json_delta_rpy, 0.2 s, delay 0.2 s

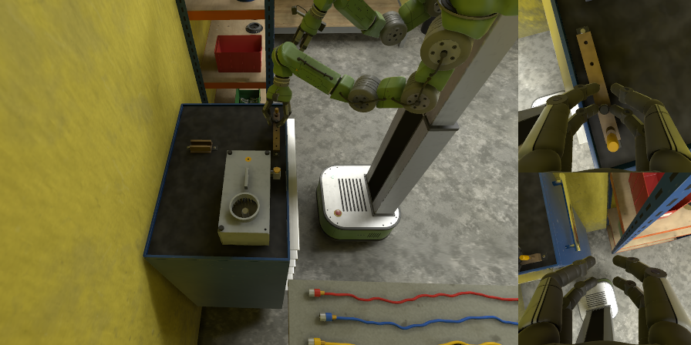R 431 -196 182, 39 -9 -91, -21 -98 1, 24, tips 18 -20 147, 18 20 147, -18 20 146, -18 -20 147. L 521 88 38, 13 40 -91, 95 -31 0, 15, tips 18 16 147, 18 -15 147, -18 -16 147, -18 16 147. Base. Camera 542 920 926, 4 -55 -83, -100 -2 -3

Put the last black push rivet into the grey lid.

{"right": {"grip": 0.18}, "left": {"position": {"x": 0.2, "y": 0.0, "z": 2.4}, "grip": 0.04, "thumb": {"thumb_x": 0.0, "thumb_y": 0.2, "thumb_z": 0.1}, "index": {"index_x": 0.0, "index_y": -0.5, "index_z": 0.0}, "middle": {"middle_x": 0.0, "middle_y": 0.1, "middle_z": 0.3}, "ring": {"ring_x": 0.0, "ring_y": 0.0, "ring_z": 0.3}}}
